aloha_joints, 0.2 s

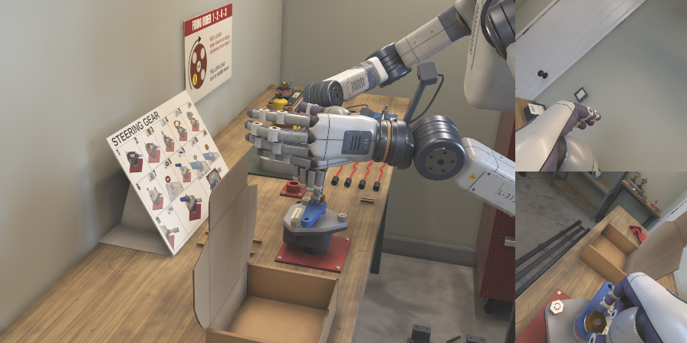R joints 49 22 -79 98 67 -56 -25, 407 65 147, -1 -1 -100, -4 100 -1, 13, tips 15 26 124, 15 65 126, 6 43 74, -10 41 66, -21 39 60. L joints -33 18 49 135 54 -24 75, 400 467 458, 91 -40 3, -40 -91 -9, 96, tips 15 12 123, 21 -106 124, 4 -106 125, -13 -107 122, -28 -104 102. Torso joints 928. Base. Camera 199 1282 725, 25 -88 -39, -96 -29 2
[-0.571, 0.320, 0.860, 2.363, 0.949, -0.413, 1.309, 1.00, 0.015, 0.012, 0.123, 0.021, -0.106, 0.124, 0.004, -0.106, 0.125, -0.013, -0.107, 0.122, -0.028, -0.104, 0.102, 0.851, 0.390, -1.374, 1.710, 1.166, -0.971, -0.439, 0.14, 0.015, 0.026, 0.124, 0.015, 0.065, 0.126, 0.006, 0.043, 0.074, -0.010, 0.041, 0.066, -0.021, 0.039, 0.060, 0.928, 0.000, 0.000, 0.000]

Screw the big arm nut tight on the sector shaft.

[-0.572, 0.319, 0.860, 2.363, 0.950, -0.412, 1.309, 1.00, 0.015, 0.012, 0.123, 0.021, -0.106, 0.124, 0.004, -0.106, 0.125, -0.013, -0.107, 0.122, -0.028, -0.104, 0.102, 0.722, 0.408, -1.312, 1.849, 0.718, -1.008, 0.140, 0.00, 0.019, 0.058, 0.112, 0.020, 0.035, 0.113, 0.006, 0.043, 0.071, -0.010, 0.041, 0.063, -0.020, 0.039, 0.057, 0.928, 0.000, 0.000, 0.000]
